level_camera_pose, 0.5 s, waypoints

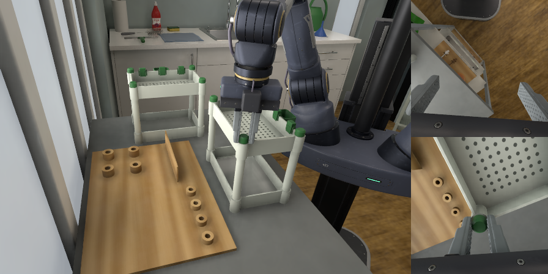R 93 293 490, 0 100 -1, 100 0 -6, 20. L 466 214 457, 0 100 0, 88 0 -48, 110. Base. Camera 506, 2 52 85, 100 -4 0
R523573372500600499600500494020 L616553364500600500588500452110 B500500500

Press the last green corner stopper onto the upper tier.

R523573372500600499600500494060
